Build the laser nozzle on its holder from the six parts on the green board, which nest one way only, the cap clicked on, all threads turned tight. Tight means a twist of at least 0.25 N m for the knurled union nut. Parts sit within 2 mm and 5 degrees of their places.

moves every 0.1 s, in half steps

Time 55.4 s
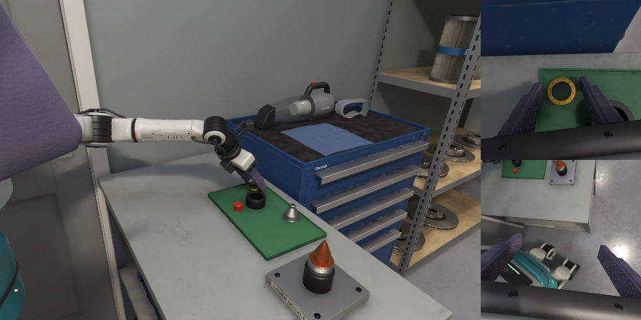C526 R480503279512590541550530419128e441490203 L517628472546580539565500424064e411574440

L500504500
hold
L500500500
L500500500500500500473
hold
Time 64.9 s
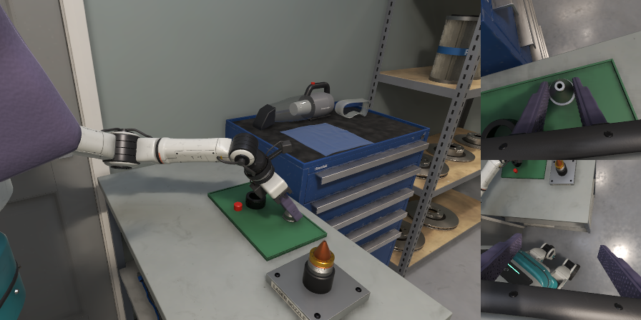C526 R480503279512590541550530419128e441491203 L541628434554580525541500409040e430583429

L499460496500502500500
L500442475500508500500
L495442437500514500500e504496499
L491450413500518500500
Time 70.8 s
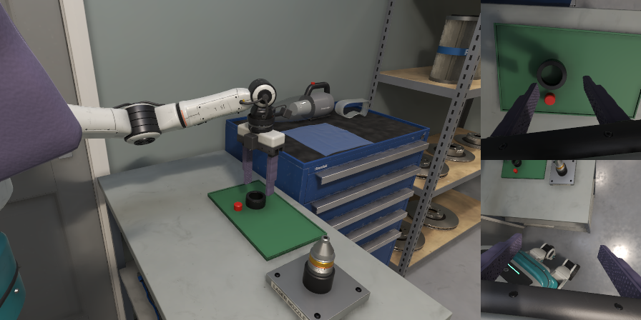C526 R480503279512590541550530419128e441490203 L516616446502600500570499428074e443565429

L496508524
L499502508502498501500
hold
hold
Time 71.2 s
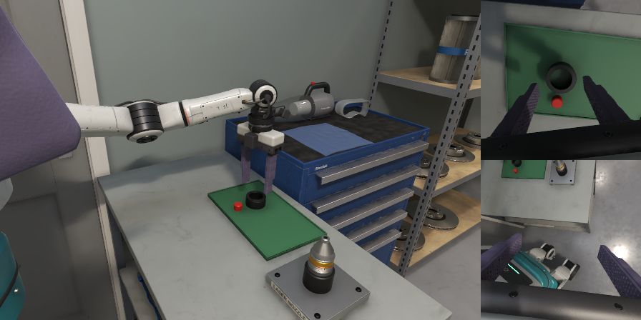C526 R480503279512590541550530419128e441490203 L515617449500600499572500430074e444564429

L500518500
L500538500
L502548501
L502550501
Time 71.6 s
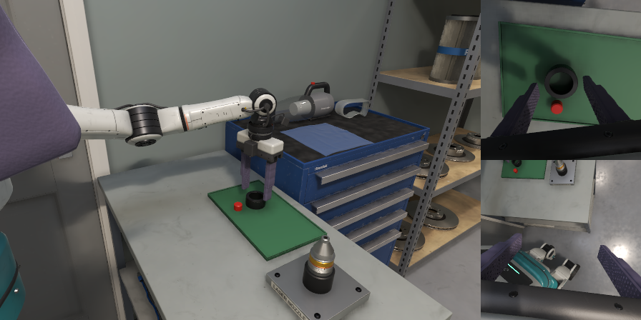C526 R480503279512590541550530419128e441490203 L515622449500600500572500430074e444567428

L500540500
L498526499
L500510500
hold
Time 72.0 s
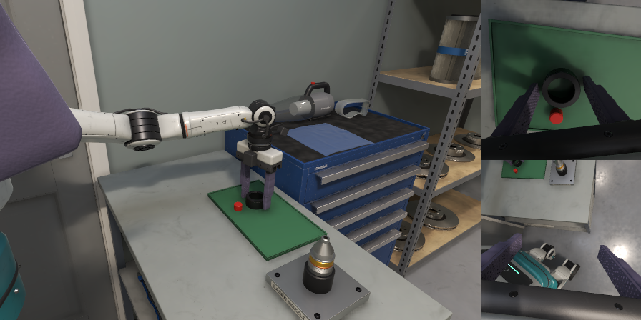C526 R480503279512590541550530419128e441490203 L515630449500600500572500430074e444569428

hold
L500500500500500500474
hold
hold
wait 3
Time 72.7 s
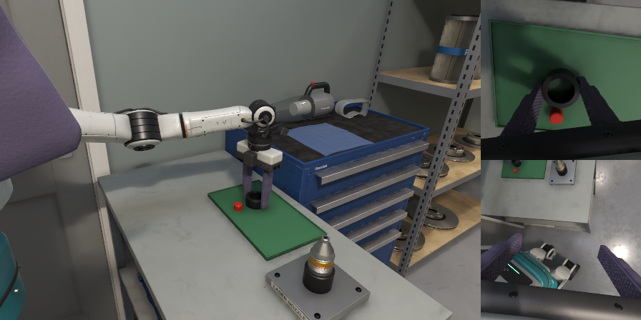C526 R480503279512590541550530419128e441490203 L515630449500600500572500430058e444569428

hold
hold
L500484500
L500458500e502492501
L501428498500496500500
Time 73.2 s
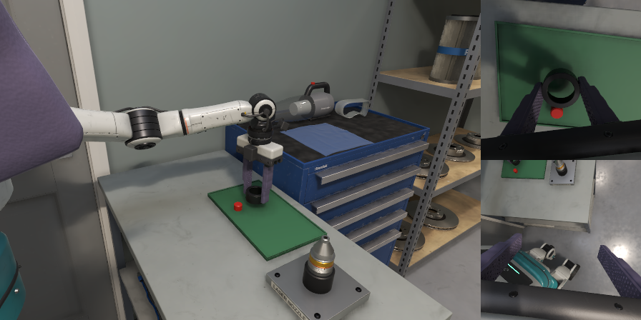C526 R480503279512590541550530419128e441490203 L515624449500600500572500430058e444568428

L502404494500490500500
L506402477500482500500
L512418445500476500500
L519442418500472500500e517478493
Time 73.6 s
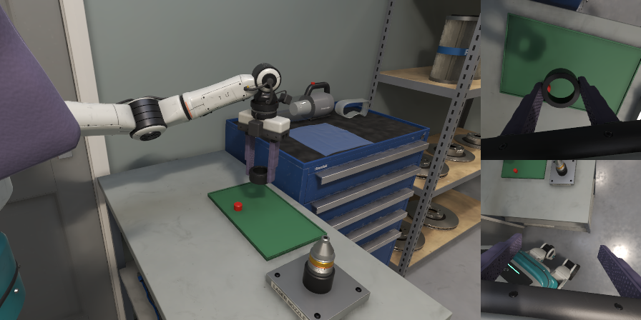C526 R480503279512591541550530419128e441490203 L517604440501600500582500442058e446562428

L523464404499470502500e518474491
L523478396497468501500e521476488
L525482392497468501500e525474483
L524480394498468499500e528474480
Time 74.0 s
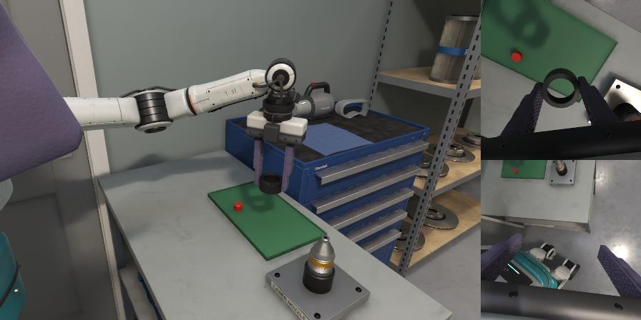C526 R480503279512591541550530419128e441490203 L523599418500600501593500464058e451556425

L524480394498470499500e529470476
L523480396498470499500e535464469
L524478394498468499500e537458464
L524482394498468499500e537464457
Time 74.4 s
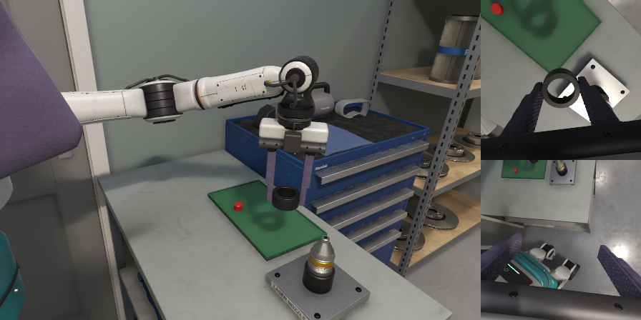C526 R480503279512591541550530419128e441490203 L528595394500600500599500487058e458548419

L523484396498468499500e539464452
L525490397500470500500e541476440
L530498396500470500500e540490429
L528506408498472499500e536496434
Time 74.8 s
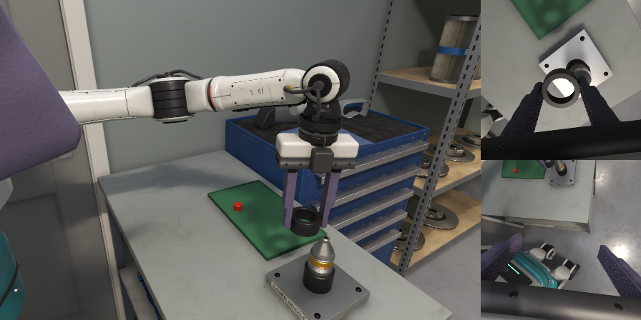C526 R480503279512591541550530419128e441490203 L534593371500600500599500510058e468543405

L522506432498480499500
L513506460500488500500
L507502485501494498500
L503500497
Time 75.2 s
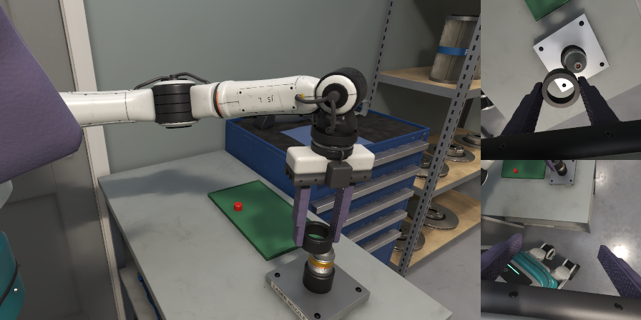C526 R480503279512590541550530419128e441490202 L537594364500600500598500519058e471543397

L500500500
hold
L508500509
L522500524
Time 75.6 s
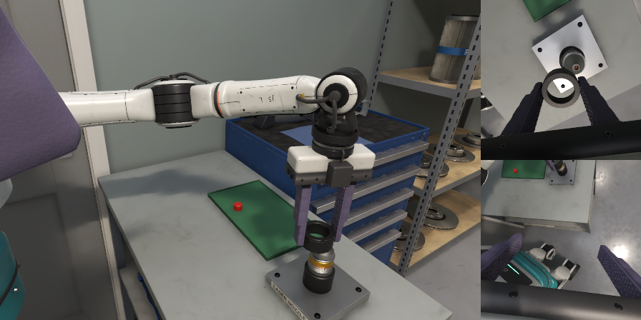C526 R480503279512590541550530419128e441490202 L537594364500600500598500519058e471543396

L529506533
L531516533
L524530525
L511544512
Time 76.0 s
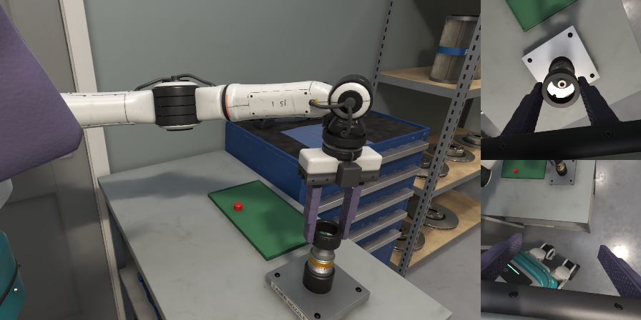C526 R480503279512590541550530419128e441490202 L543599371500600500598500519058e472543393

L503548503
L500540500
L500528500
L499524502
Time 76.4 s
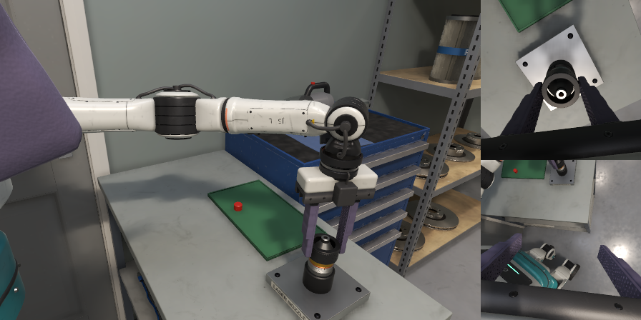C526 R480503279512590541550530419128e441490202 L544608371500600500598500519058e472547393

L500522500
L500520500
L500514500
L500506500
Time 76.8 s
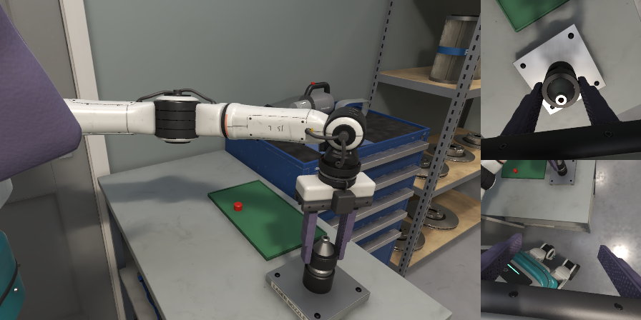C526 R480503279512590541550530419128e441490202 L544611371500600500598500519058e472549393

hold
hold
L500504500500544500500
L500504500500588500500
L500504500500604500500
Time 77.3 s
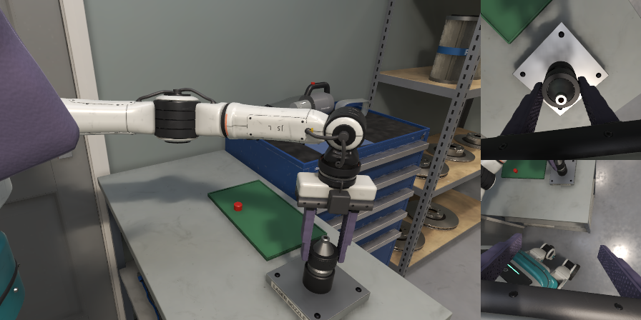C526 R480503279512590541550530419128e441490202 L544611371500600500599500486058e472549393

L500504500500604500500
L500504500500604500500
L500504500500606500500
L500504500500606500500
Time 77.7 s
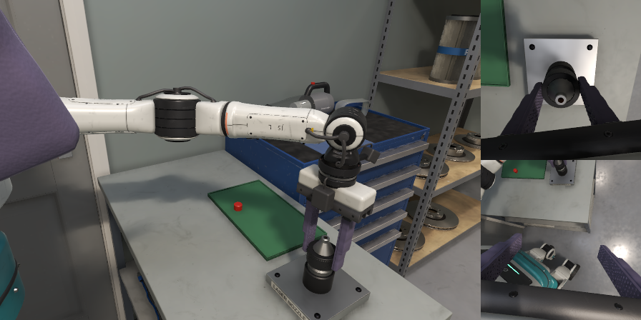C526 R480503279512590541550530419128e441490202 L544611371500600500559500419058e472548393

L500504500500604500500
L500504500500604500500
L500504500500604500500
L500504500501604498500
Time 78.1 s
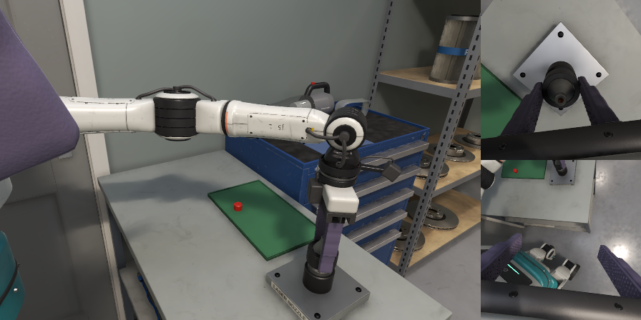C526 R480503279512590541550530419128e441490202 L544611371500600500484500401058e472547393

L500504500501606498500
L500504500500606500500
L500504500500604500500
L500504500500604500500
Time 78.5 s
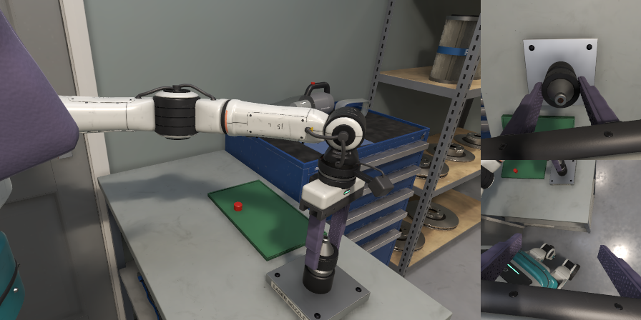C526 R480503279512590541550530419128e441490202 L544611371500600499418500442058e472547394

L500504500500606500500
L500504500501606498500
L500504500501604498500
L500504500501604498500
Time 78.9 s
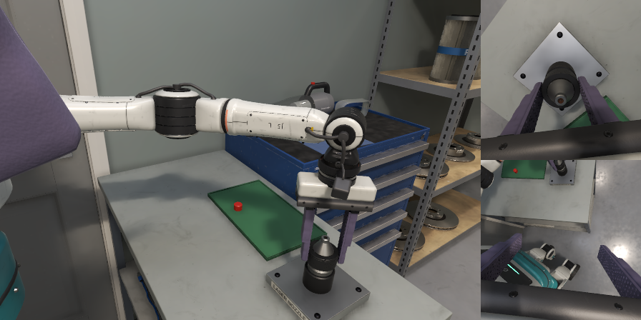C526 R480503279512590541550530419128e441490202 L544611371500600499402500518058e472546394

L500504500501604498500
L500504500501604498500
L500504500500606500500
L500504500500606500500
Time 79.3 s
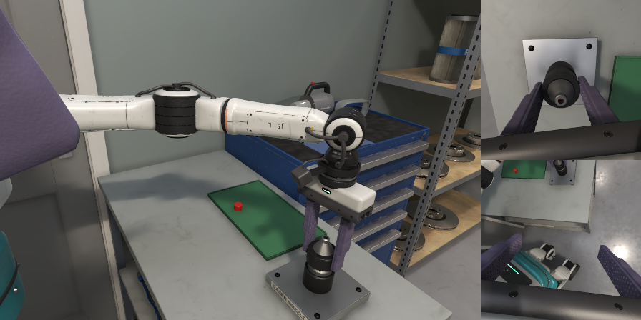C526 R480503279512590541550530419128e441490202 L544611371500600500444500583058e472546394

L500504500500602500500
L500504500500584500500
L500504500500562500511
L500502500500534500500
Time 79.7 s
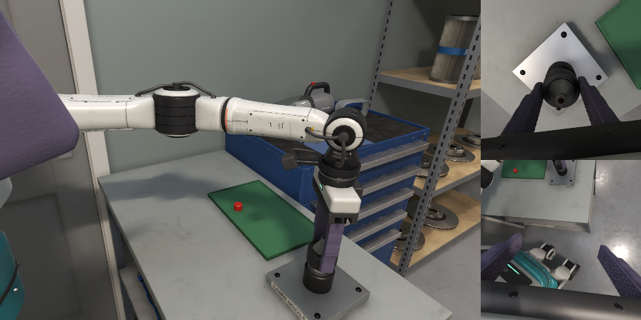C526 R480503279512590541550530419128e441490202 L544611371500600500504500600058e472546394

hold
hold
hold
L500498500
hold
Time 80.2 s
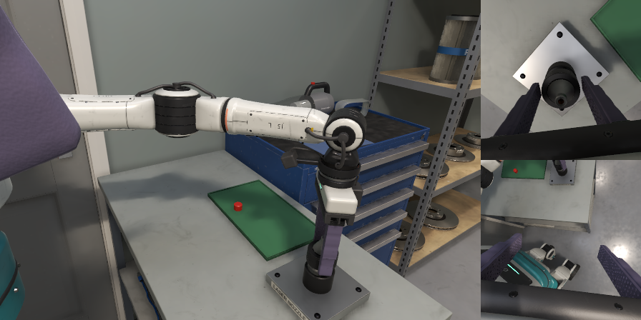C526 R480503279512590541550530419128e441490202 L544612371500600500508500600069e472546394

hold
hold
L500500500500456500500
L500500500500412500500
L500500500500396500500
